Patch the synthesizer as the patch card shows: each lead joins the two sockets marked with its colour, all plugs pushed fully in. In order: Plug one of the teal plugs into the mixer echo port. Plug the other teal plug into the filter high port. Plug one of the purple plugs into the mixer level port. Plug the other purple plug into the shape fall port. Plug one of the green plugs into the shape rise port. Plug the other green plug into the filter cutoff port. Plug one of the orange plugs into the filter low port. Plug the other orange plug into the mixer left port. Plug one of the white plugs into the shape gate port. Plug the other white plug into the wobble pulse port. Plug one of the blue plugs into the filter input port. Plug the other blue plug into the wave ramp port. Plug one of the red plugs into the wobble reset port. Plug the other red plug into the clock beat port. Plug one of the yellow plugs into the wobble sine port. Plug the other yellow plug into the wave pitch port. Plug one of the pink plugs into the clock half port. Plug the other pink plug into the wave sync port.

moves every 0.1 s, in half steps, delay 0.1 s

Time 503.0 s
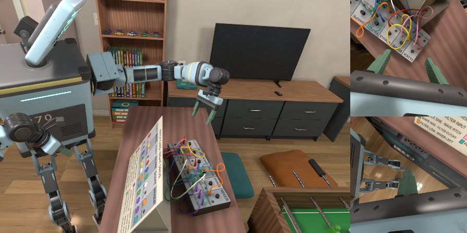C534 R408654400533585541578500438000e328621332 L538644460471592472430500572086e496612521

L476470589502470500500e435418582
L474474590500468500500
L474478589500468498500
L475482583502472498500
L478482573502476500500
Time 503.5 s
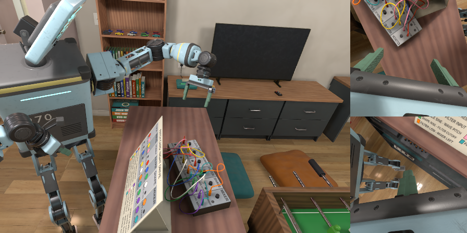C534 R407654400533585541578500438000e328620332 L531636484482592466412500548110e478590542

L484486556502480500500
L489490541502486500500
L495496521
L499500506500498500500
hold
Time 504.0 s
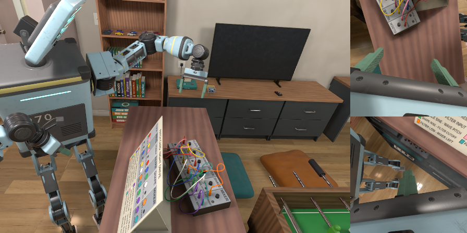C534 R407654400533585541578500438000e328620332 L528633495486593465407500536110e466585550

hold
R500500500500500500540
R500500500500500500540
R500500500500500500540
R500500500500500500540
R500500500500500500540
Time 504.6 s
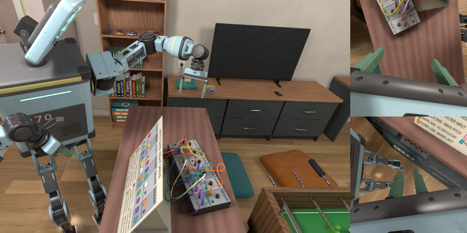C534 R408654400533585541578500438030e328620332 L528633495486593465407500536110e466585550

R500500500500500500540
R500500500500500500540
R500500500500500500536
hold
hold
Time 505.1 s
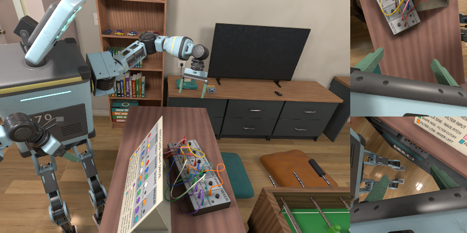C534 R408654400533585541578500438102e328620332 L528633495486593465407500536110e466585550

hold
hold
hold
hold
hold
